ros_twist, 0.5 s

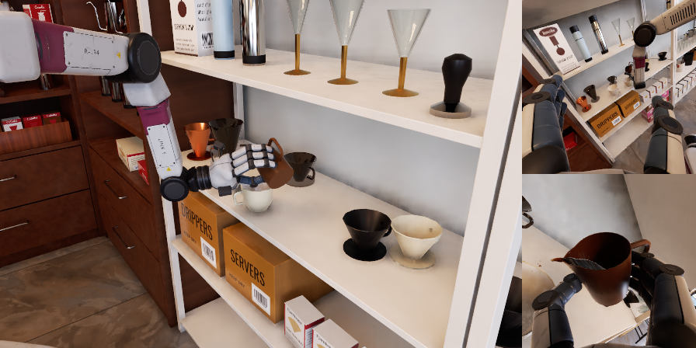R 522 -576 146, 26 -96 13, -56 -4 83, 59, tips 0 -43 145, 23 33 147, 0 34 147, -23 36 146. L 460 119 404, 30 -95 -8, -88 -24 -41, 126, tips 0 76 145, 23 -74 147, 0 -74 147, -23 -74 147. Camera -433 -729 535, 91 17 -39, 17 -99 -2

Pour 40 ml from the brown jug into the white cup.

right_twist: {linear: {x: 0.002, y: 0.001, z: 0.008}, angular: {x: -0.12, y: 0.12, z: 0.00}}
right_gripper: {position: 0.045}
right_thumb: {thumb_x: 0.000, thumb_y: 0.000, thumb_z: 0.000}
right_index: {index_x: 0.000, index_y: 0.000, index_z: 0.000}
right_middle: {middle_x: 0.000, middle_y: 0.000, middle_z: 0.000}
right_ring: {ring_x: 0.000, ring_y: 0.000, ring_z: 0.000}
left_twist: {linear: {x: 0.000, y: 0.000, z: 0.000}, angular: {x: 0.00, y: 0.00, z: 0.00}}
left_gripper: {position: 0.126}
left_thumb: {thumb_x: 0.000, thumb_y: 0.000, thumb_z: 0.000}
left_index: {index_x: 0.000, index_y: 0.000, index_z: 0.000}
left_middle: {middle_x: 0.000, middle_y: 0.000, middle_z: 0.000}
left_ring: {ring_x: 0.000, ring_y: 0.000, ring_z: 0.000}
